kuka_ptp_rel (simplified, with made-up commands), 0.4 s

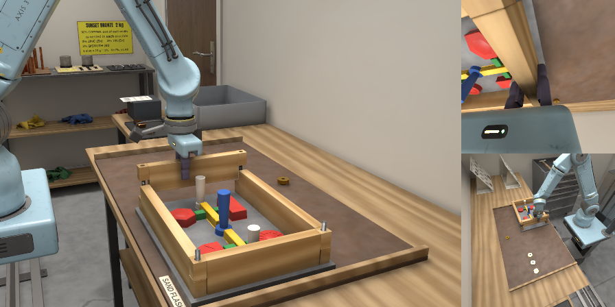R joints 18 26 5 126 -13 32 -17, 448 -96 96, 0 0 -100, 0 100 0, 19. Torso joints 518. Base. Camera 161 -979 445, 39 86 -32, 91 -41 1

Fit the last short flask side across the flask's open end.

PTP_REL {A1 -1.03, A2 0.14, A3 -0.94, A4 1.17, A5 -0.17, A6 -2.69, A7 1.73}
GRIP(0.2)
